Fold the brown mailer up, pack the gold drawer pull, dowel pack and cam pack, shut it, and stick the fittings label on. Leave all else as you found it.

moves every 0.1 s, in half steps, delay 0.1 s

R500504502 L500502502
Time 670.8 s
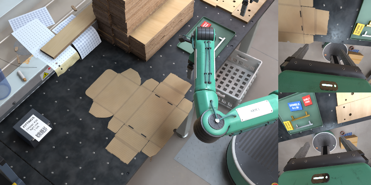C557 R625813571500600500567500574110e701770622 L559824489501600500568500574110e555782399

R500500502 L500498502
R500490504e504482500 L500490504e503486492
R498474504e504468500 L498476504e502472494
R498464502e504456500 L498464502e503460492
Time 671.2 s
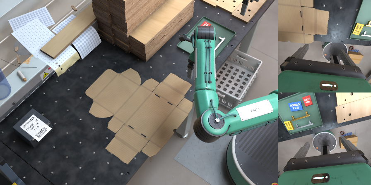C557 R625811571500600500567500574110e701769622 L559822489501600500568500574110e555781399

R500456502e504450498 L500454502e503456492
R500448502e504448498 L500448502e502454494
R500454502e504452498 L500454502e502456494
R498462504e504456500 L500462502e503458492
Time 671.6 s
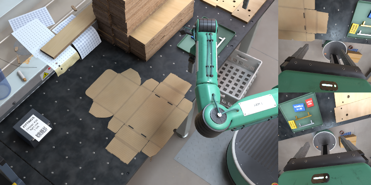C557 R625800571500600500567500574110e701760622 L559811489501600500568500574110e555772399

R498464504e504454500 L498464504e503458492
R500460504e504452500 L498460504e503456492
R500460502e504452500 L500460502e503456492
R500458502e504450500 L500456502e503454492
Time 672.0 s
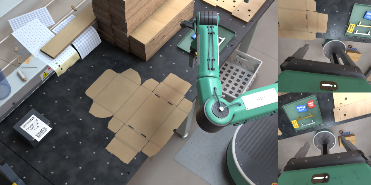C557 R625791571500600500567500574110e701751622 L559802489501600500568500574110e555762399

R498460502e504450500 L500458502e505454492
R498458504e504450500 L500458504e503456492
R500460504e504452500 L498460504e503456492
R500466504e506454500 L498464504e505456490
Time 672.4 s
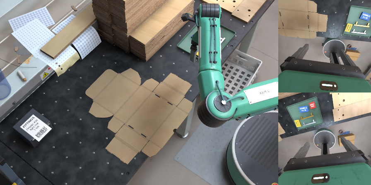C557 R625781571500600500567500574110e701741622 L559792489501600500568500574110e555752399

R500478502e504462500 L500476502e505464490
R500490502
hold
hold
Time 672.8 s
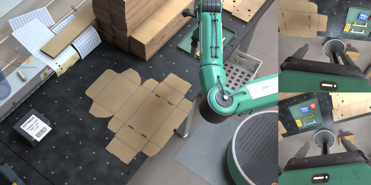C557 R625777571500600500567500574110e701734622 L559788489500600500568500574110e555745399

hold
hold
hold
B501504502
B503514506
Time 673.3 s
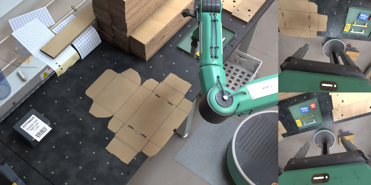C557 R625776571500600500567500574110e701734622 L559788489501600500568500574110e555746399

B505526510
B507537514
B509546518
B510554522
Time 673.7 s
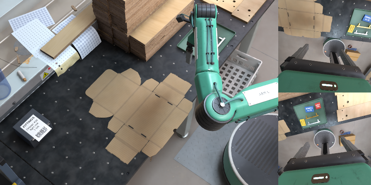C557 R615776563500600500565500576110e689734615 L552787480500600500566500576110e549746389

B511559524
B511563525
B511565526
B511564526
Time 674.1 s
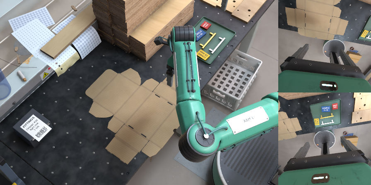C557 R588776541500600500560500580110e659734599 L531787453500600500560500580110e535746362

B511561525
B511556523
B509549519
B507540516
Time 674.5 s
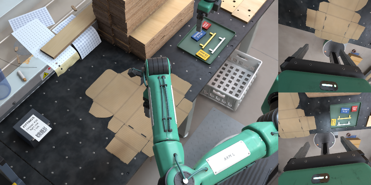C557 R560777513501600501553499585110e630734579 L510789422501600500554499584110e523745334

B505530513
B504519508
hold
hold
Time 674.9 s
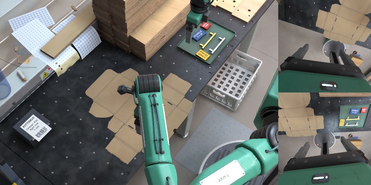C557 R550776500500600500550500586110e616734568 L502788407501600500551499586110e517745319

hold
hold
hold
hold
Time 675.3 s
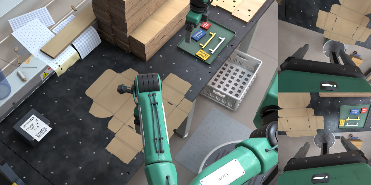C557 R550776501500600500550500586110e615734568 L503787408500600500551500586110e517745319

hold
L500500506
R502502506
hold
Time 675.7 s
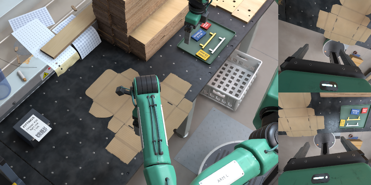C557 R549777500500600500550500587110e615734567 L502788407501600500551500586110e517745318

hold
R498504500
R498506496496504500500
R499508490492508499500
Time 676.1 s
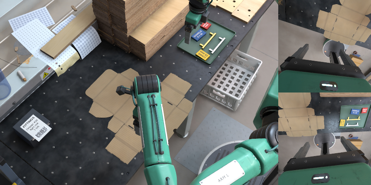C557 R549777500500600500550500586110e615734567 L502788407501600500551500586110e517745318

R497508482488512501500
R496510474482514501500
R497512466478518498500e486504493
R497512458474524496500
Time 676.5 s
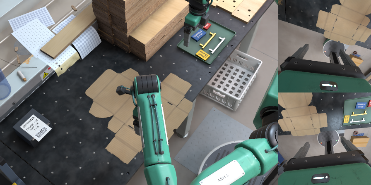C557 R549778496500600491557507582110e614736568 L502788407501600500551500586110e517745318

R496510452470528494500
R496510446467532492500
R494506439463538489500e486518497
R495500433461542485500e486516497
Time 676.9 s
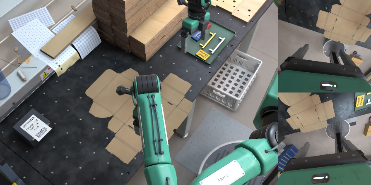C557 R548780485500596471573520565110e613741568 L502788407501600500551500586110e517745318

R495494431457544481500e486522497
R493488429452548474500e486528497
R489482431448550468500
R485472433445552462500
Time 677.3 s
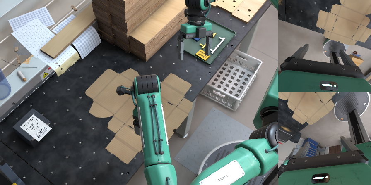C557 R547779469498582443593522530110e612746569 L502788407501600500551500586110e517745318

R483464437443554454500
R478458444442556446500
R471452454438556439500
R464450465435554433500
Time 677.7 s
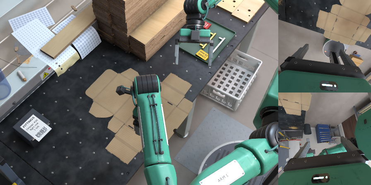C557 R544771454492554416599491485110e611754569 L502788407501600500551500586110e517745318

R458448477431552427500
R451450490430550421500e492546495
R444454504426546416500e490546493
R441460516422542412500e491548491
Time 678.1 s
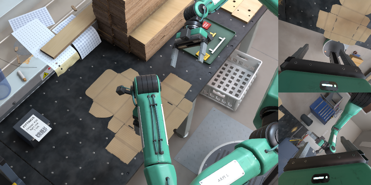C557 R536761448478521405573439469110e612764570 L502788407501600500551500586110e517744318

R438470527420536410500
R435478537418532410500
R435492543416530410500
R438502548414526411500
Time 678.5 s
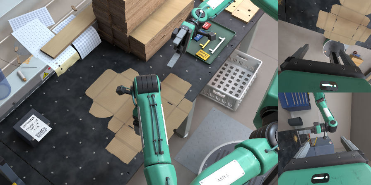C557 R521752453449488415502401512110e612774569 L502788407501600500551500586110e517745318

R442514550412524413500e485540483
R446528554412522415500e487534485
R450540554410522419500e487538483
R456554555410524421500e487540481
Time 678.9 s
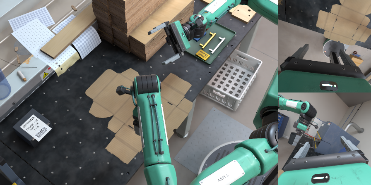C557 R509755463424482438455445571110e611783567 L502788407501600500551500586110e517745318

R466566554411526425500e489534483
R474578550413526427500e489534481
R483586545415528432500e490536479
R493590540420530436500e490536479
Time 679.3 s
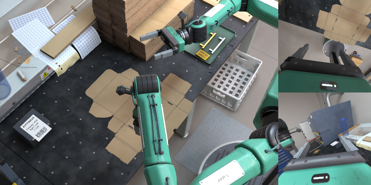C557 R502766472409495460459517590110e612791564 L502788407501600500551500586110e517745318

R503592534424532438500e490532479
R512594529428532441500e492534479
R520590526434534445500e493532479
R527590520440536447500e492530479
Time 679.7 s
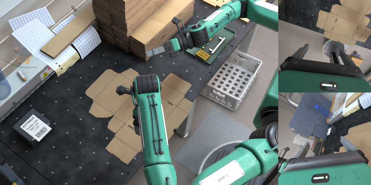C557 R502785480405522477502576565110e612799562 L502788407501600500551500586110e517745318

R531584514446536450500e492526479
R535578511451534454500e492526479
R537570509457534457500e493524481
R540566507463532459500e493522483
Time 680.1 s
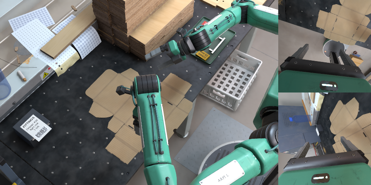C557 R509806483416552486550585516110e614805559 L502788407501600500551500586110e517745318

R540556505469530464500e493518483
R538552505472528468500e493520483
R534542503478526472500e491516485
R532536502482522475500e491514485
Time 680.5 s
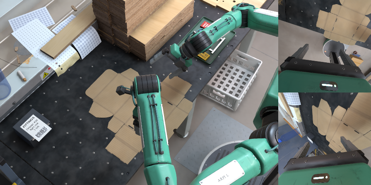C557 R518818484430571489571568482110e615810557 L502788407501600500551500586110e517745318

R528530502486520479500e491510487
R524524502487516483500
R518520501491512487500
R512514503495508492500
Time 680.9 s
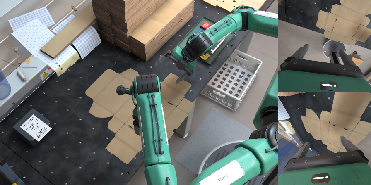C557 R524824483441580490577553464110e615813555 L502788407501600500551500586110e517745318

R506508504498504496500
hold
hold
hold
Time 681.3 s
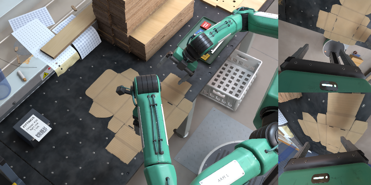C557 R526826484444582491577549460110e616814555 L502788407501600500551500586110e517745318

hold
hold
R498504506
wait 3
R500524502498500500476 L491518513504486496490
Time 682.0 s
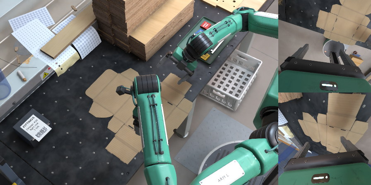C557 R526826484444582491577549460110e616814555 L502788407501600500551500586110e517745318

R498546502498500500460e507528482 L482536523507472492481
R498556504498500498460e511534481 L476544524509466491500
R498554502500500500460e509526483 L476542524509466493490
R498554502500500500476 L478542524509468493500
